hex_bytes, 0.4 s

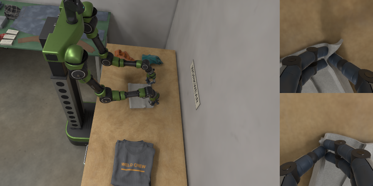R 282 1584 985, 4 100 0, -91 3 -42, 0, tips 0 -9 145, 12 3 146, -12 3 146. L 261 1584 1221, 3 100 0, 91 -3 -42, 0, tips 0 12 145, 12 -4 147, -12 -4 146. Base. Camera 2432, 8 82 57, 99 -10 0

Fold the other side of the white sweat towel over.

78A94968F8D08667B9FF080080080080080080080080080074F6C368A71786F847FFF800800800800800800800800800800800800
